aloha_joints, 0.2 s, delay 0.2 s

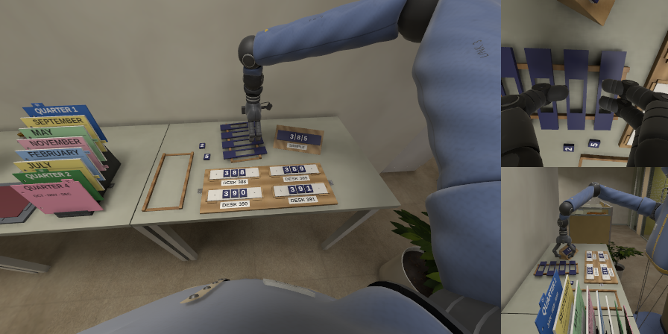R joints 109 17 -115 94 -70 17 -23, 790 -5 76, -2 0 -100, -99 -16 1, 47, tips 0 -36 158, 15 34 160, -15 34 161. Torso joints 575. Base. Head 1 50. Camera 134 -3 606, 64 1 -77, 1 -100 0
[1.903, 0.298, -2.000, 1.648, -1.222, 0.301, -0.401, 0.31, 0.000, -0.036, 0.158, 0.015, 0.034, 0.160, -0.015, 0.034, 0.161, 0.575, 0.000, 0.000, 0.000, 0.011, 0.866]

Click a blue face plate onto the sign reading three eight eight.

[1.865, 0.161, -2.034, 1.413, -1.202, 0.349, -0.501, 0.31, 0.000, -0.035, 0.158, 0.015, 0.035, 0.160, -0.015, 0.035, 0.160, 0.575, 0.000, 0.000, 0.000, 0.010, 0.866]
